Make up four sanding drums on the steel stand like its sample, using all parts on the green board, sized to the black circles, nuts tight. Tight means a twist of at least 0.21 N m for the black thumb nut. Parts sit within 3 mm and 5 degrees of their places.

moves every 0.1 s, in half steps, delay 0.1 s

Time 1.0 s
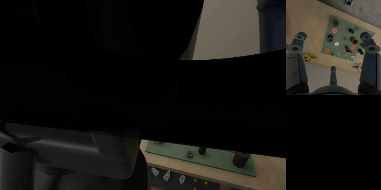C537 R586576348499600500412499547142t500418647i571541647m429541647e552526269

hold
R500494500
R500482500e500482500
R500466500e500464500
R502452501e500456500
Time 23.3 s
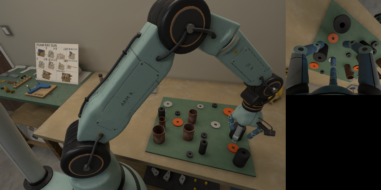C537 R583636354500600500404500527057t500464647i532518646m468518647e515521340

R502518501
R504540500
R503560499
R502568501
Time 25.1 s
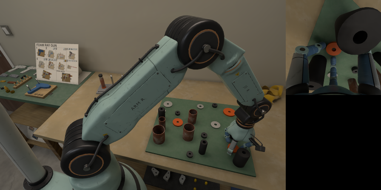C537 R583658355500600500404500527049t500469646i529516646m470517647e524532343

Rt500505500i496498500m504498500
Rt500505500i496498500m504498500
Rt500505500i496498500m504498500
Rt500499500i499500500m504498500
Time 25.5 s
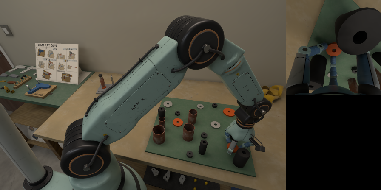C537 R583658355500600500404500527041t500474647i525514646m473516646e524532343

Rt500502499i497498499m503498499
Rt500505498i494497498m506497498
Ri495497498m505497498
R500500500i495497498
R500494500
R500486500
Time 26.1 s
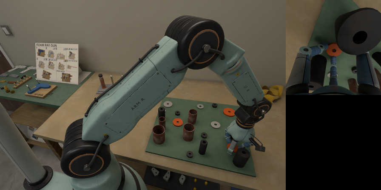C537 R583657355500600500404500527039t500476646i524514646m474515646e524532343

R498478499
R498462499
R500444500
R496426502
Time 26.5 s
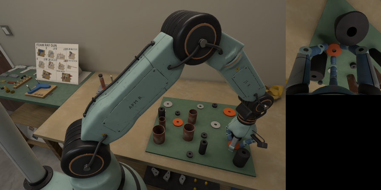C537 R583651354500600500404500527039t500476646i524514646m474515646e522529342

R489410510
R472416530500502500500
R448444555500504500500
R430472572499506502500
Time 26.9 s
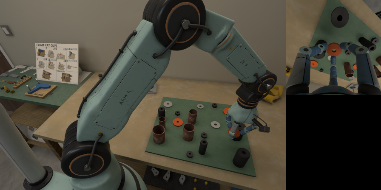C537 R579633359501600500404501528039t500476646i524514646m474515646e513520341

R424488578499506502500
R426494579502506501500
R425496581502506501500
R423496580501506503500
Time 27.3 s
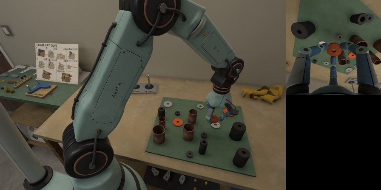C537 R562630376501600500405501533039t500476646i524514646m474515646e501513347

R423496580501506503500
R423496580502506501500
R423496580502506501500
R424496578502506501500
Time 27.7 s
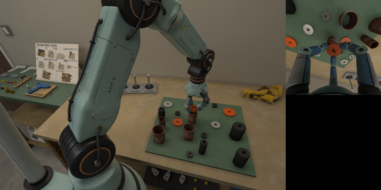C537 R545630393500600500407500537039t500476646i524514646m474515646e492511353

R423496580502506501500
R424496582502506501500
R425494581502506501500
R423496580501506503500
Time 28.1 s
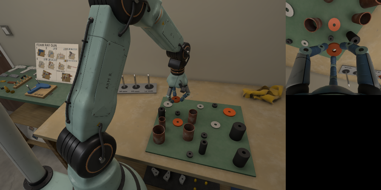C537 R527629410501600500409501541039t500476646i524514646m474515646e485510359

R424496578501504503500
R423496580502506501500
R426496579502506501500
R423496580500506500500
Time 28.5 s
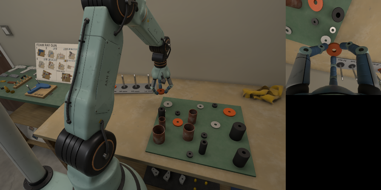C537 R510628427500600500411500545039t500476646i524514646m474515646e478512365

R423496580500506500500
R423496580502506501500
R424496578502506501500
R426494579502506501500
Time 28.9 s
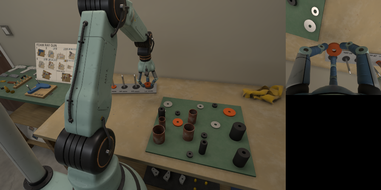C537 R493627445501600499413501549039t500476646i524514646m474515646e472516374

R423496580502506501500
R423496580502506501500
R424496578502504501500
R423496580502506501500
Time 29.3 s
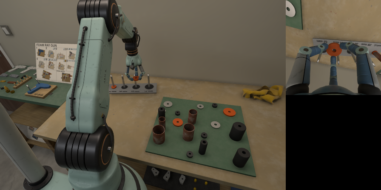C537 R476625462501600499415501553039t500476646i524514646m474515646e466523384

R426496579502506501500
R429496574502506501500
R436496566502504501500
R449498553502504501500i496496499
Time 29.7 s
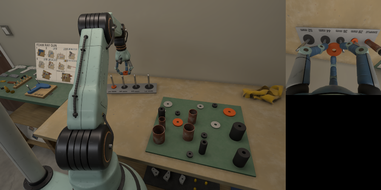C537 R459624478501600499418501557039t500476646i524514646m474515646e458535394

R465500537
R480500521
hold
hold
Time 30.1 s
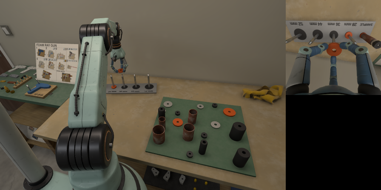C537 R452624485500600500419501558039t500476646i524514647m475515646e454544400

R502498501
hold
hold
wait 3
R501518498
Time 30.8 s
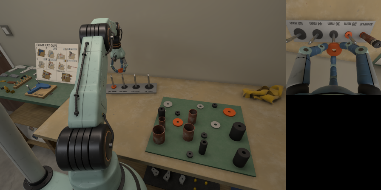C537 R452624485500600500419500558039t500476646i524513647m475515646e454544400

R503534495
R502532497
R501520498t500504499i494497498m505497499
R500518500
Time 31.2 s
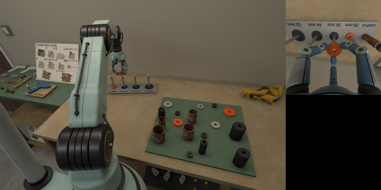C537 R453629485500600500419500558039t500476646i524513647m475515646e455545401

R500520500
R500524500
R500530500
R500546500
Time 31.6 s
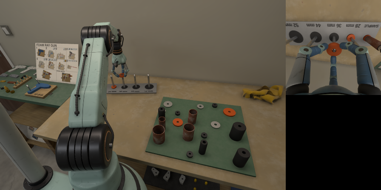C537 R453634485500600500419500558039t500476647i524514646m475515647e455546401

R500562500
R500572500
R500576500
R500560500
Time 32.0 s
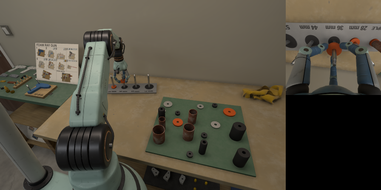C537 R453647485500600500419500558039t500476647i524514646m474515647e455552404

R500540500
R500522500
R500514500
R500506500
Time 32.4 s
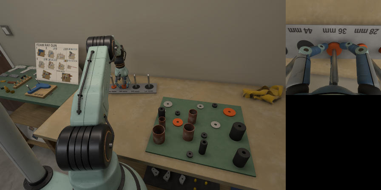C537 R453656485500600500419500558039t500476647i524514646m474515647e455557406

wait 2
Rt500503499i496497499m503497499
R500502500t500501500i499499500m501499500
R500500500t500499500i501501500m499501500
R500496500t500497500i503502500m497502500
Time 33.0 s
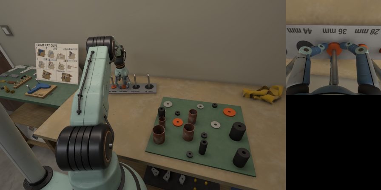C537 R453657485500600500419500558040t500475647i525514647m474515647e455557406

R500488500t500495500i504503500m496503500
R500478500t500482500i514508500m486508500
R498456499t500483500i512507500m489506500
R498436499
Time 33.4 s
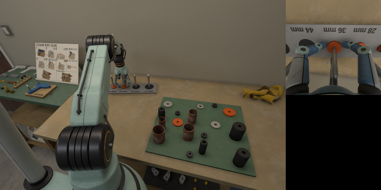C537 R453653485500600500419500558059t500464647i532519647m466520647e455555405

R500414500
R504398498
R522402487
R545420476
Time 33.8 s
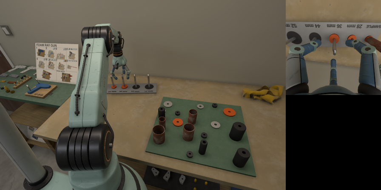C537 R453633484500600501419500558073t500456647i538523647m461523647e455547401

R572456462
R591488450
R598504447
R597506449
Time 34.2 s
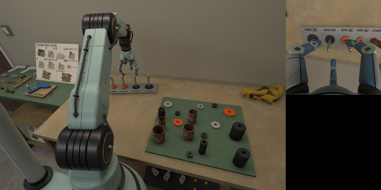C537 R470626475500600501419500558073t500456647i538523647m461523647e462535394

R597506449
R597506449
R598508447
R596508446
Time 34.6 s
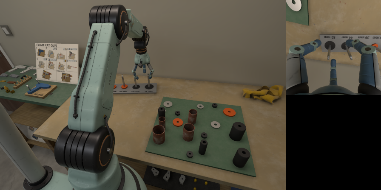C537 R492627464500600501419499558073t500456647i538523647m461523647e471529388

R596508446
R598508447
R598508447
R599508446
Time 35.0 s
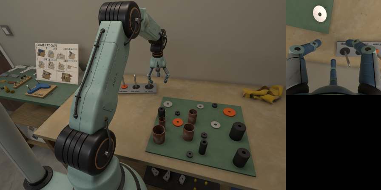C537 R514629453500600501419499558073t500456647i538523647m461523647e481527383

R595508448498500499500
R597508449
R597508449
R595508448
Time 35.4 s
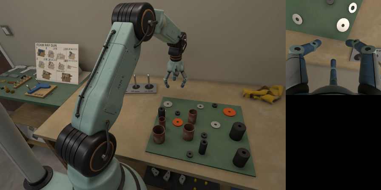C537 R536631442499600500419499558073t500456647i538523647m461523647e491528378

R596508446
R599508446
R601508447
R597508449
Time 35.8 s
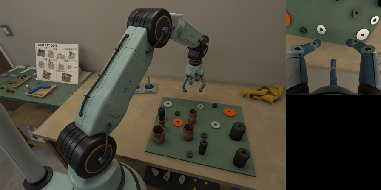C537 R558632430499600500419499558073t500456647i538523647m461523647e502532374

R595508448
R598508447
R599508446
R598508447
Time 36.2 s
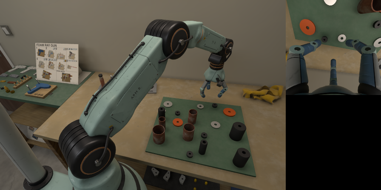C537 R579634419499600500419499558073t500456647i538523647m461523647e514539370

R589508451
R577506458
R555504471
R535504481
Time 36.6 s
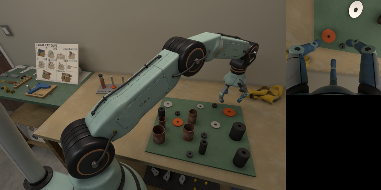C537 R598635410499600500419499558073t500456647i538523647m461523647e525552366

R517502492
hold
hold
hold
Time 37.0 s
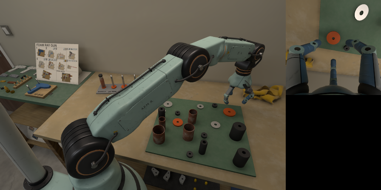C537 R601636408500600500419500558073t500456647i538523647m461523647e528556364

R500500500
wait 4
R500518500
R502540501
R502560501
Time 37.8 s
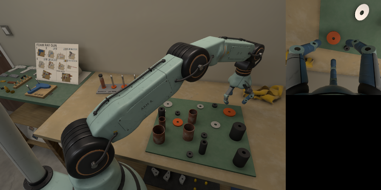C537 R601637408500600500419500558073t500456647i538523647m461523647e528556365

R500570500
R500564500
R500554500
R500536500
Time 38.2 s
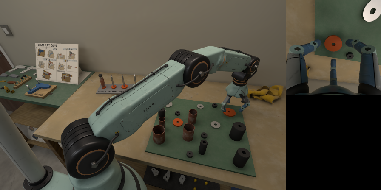C537 R601651408500600500419500558073t500456647i538523647m461523647e530563366

R500524500
R500514500
R500510500
R500506500
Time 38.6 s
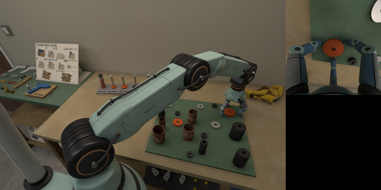C537 R601657408500600500419500558073t500456647i538523647m461523647e531566366

hold
hold
Rt500505500i496497500m505497500
hold
Rt500505500
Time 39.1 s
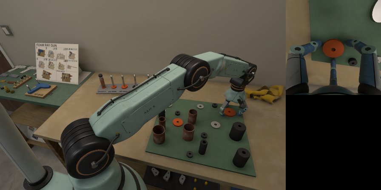C537 R601658408500600500419500558071t500458647i538522647m462522647e531566366

Rt500506500i496498500m505497500
Rt500506500i496498500m505497500
Rt500506500i496498500m505497500
Rt500506500i496498500m505497500
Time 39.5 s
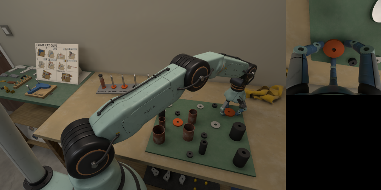C537 R601658408500600500419500558060t500465647i535520647m467519647e531566366

Rt500506500i496497500m505497500
Rt500501500i499500500m501499500
Rt500504498i495497499m506496498
Rt500505498i493496499m507496498
Rt500506498i493496498m508495498
R501500498m507496498
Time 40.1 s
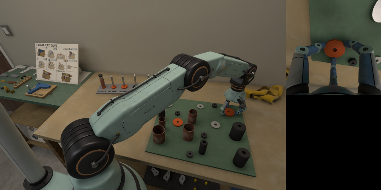C537 R601658408500600500419500558055t500468647i533519647m469518647e531566366

R501494498
R500486500
R500478500
R500464500
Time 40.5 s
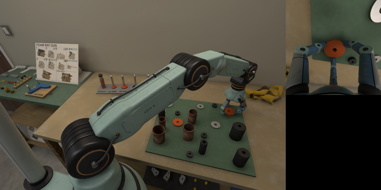C537 R601656408500600500419500558054t500468647i533519646m470518647e530565366

R500446500
R496428502
R491412506
R471420520
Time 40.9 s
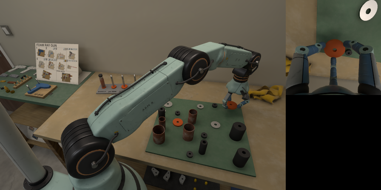C537 R601642408500600500419500558054t500468647i533519646m470518647e529559365

R443446540
R424468555
R417482559
R416492561
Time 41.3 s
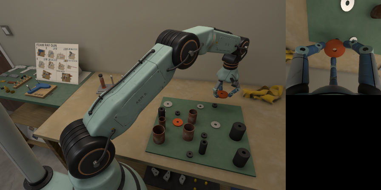C537 R588631417500600500419500558054t500468647i533519646m470518647e521547368

R416494561
R416494561
R416492561
R417492559
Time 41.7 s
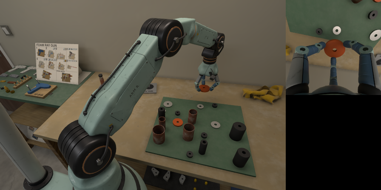C537 R569630430500600500419500558054t500468647i533519646m470518647e510539373

R416492561
R416494561
R415494563
R416494561
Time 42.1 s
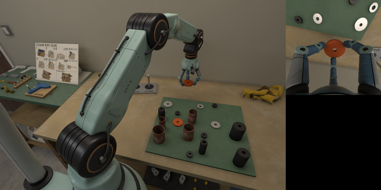C537 R550628444500600500419500558054t500468647i533519646m470518647e500535379

R417492559
R416492561
R416494561
R416494561
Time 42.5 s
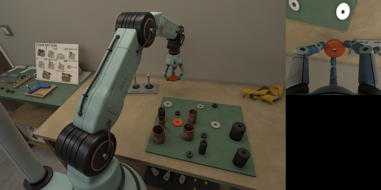C537 R531627457500600500419500558054t500468647i533519646m470518647e492535385

R413494562
R416494561
R416492561
R421494557
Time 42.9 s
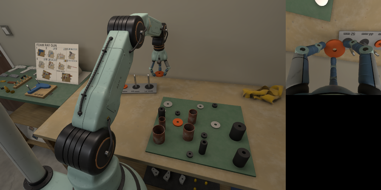C537 R512625470500600500419501558054t500468647i533519646m470518647e483538391

R429496551
R444496541
R463496526
R480498514
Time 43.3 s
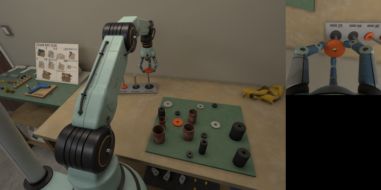C537 R498624480500600499419501558054t500468647i533519646m470518647e476544397

hold
R499500502
hold
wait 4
R503516499
